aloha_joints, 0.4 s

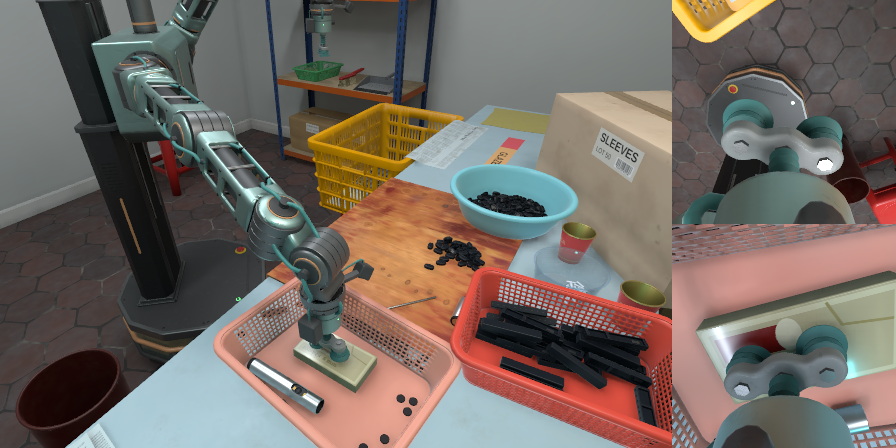R joints 91 61 -11 21 -25 -64 -82, 415 -833 18, 3 -3 -100, 71 -70 4, 0. L joints 146 -10 41 76 41 -67 1, 539 -10 338, 0 0 -100, 0 -100 0, 40. Torso joints 549. Camera 363 -1270 553, 13 83 -54, 99 -17 -2
[2.555, -0.177, 0.721, 1.320, 0.717, -1.171, 0.023, 1.00, 1.587, 1.057, -0.194, 0.375, -0.445, -1.121, -1.433, 0.00, 0.549]

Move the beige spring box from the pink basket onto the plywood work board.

[2.556, -0.174, 0.722, 1.324, 0.717, -1.169, 0.024, 1.00, 1.722, 1.047, -0.366, 0.428, -0.566, -1.108, -1.330, 0.00, 0.549]
